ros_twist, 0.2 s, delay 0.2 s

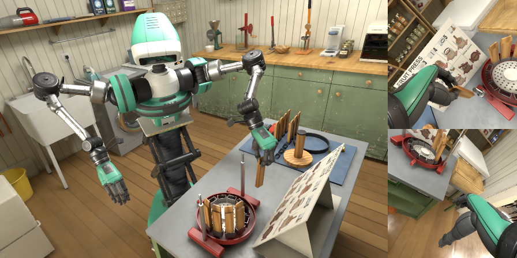R 367 -345 137, 0 -1 -100, 96 26 0, 96, tips 15 -12 123, 21 105 125, 4 106 125, -12 107 122, -28 104 102. L 598 182 214, -2 0 -100, -100 -8 2, 9, tips 15 -34 124, 24 -58 125, 6 -58 125, -10 -43 56, -22 -42 51. Base. Camera 1156 -315 808, -80 33 -50, 43 90 -10

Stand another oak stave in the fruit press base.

right_twist: {linear: {x: 0.000, y: 0.000, z: 0.000}, angular: {x: 0.00, y: 0.00, z: 0.00}}
right_gripper: {position: 0.096}
right_thumb: {thumb_x: 0.000, thumb_y: 0.000, thumb_z: 0.000}
right_index: {index_x: 0.000, index_y: 0.000, index_z: 0.000}
right_middle: {middle_x: 0.000, middle_y: 0.000, middle_z: 0.000}
right_ring: {ring_x: 0.000, ring_y: 0.000, ring_z: 0.000}
right_little: {little_x: 0.000, little_y: 0.000, little_z: 0.000}
left_twist: {linear: {x: 0.118, y: -0.231, z: -0.012}, angular: {x: 0.00, y: -0.01, z: 1.00}}
left_gripper: {position: 0.000}
left_thumb: {thumb_x: 0.000, thumb_y: 0.000, thumb_z: 0.000}
left_index: {index_x: 0.000, index_y: 0.000, index_z: 0.000}
left_middle: {middle_x: 0.000, middle_y: 0.000, middle_z: 0.000}
left_ring: {ring_x: 0.000, ring_y: 0.000, ring_z: 0.000}
left_little: {little_x: 0.000, little_y: 0.000, little_z: 0.000}
cmd_vel: {linear: {x: 0.000, y: 0.000}, angular: {z: 0.00}}
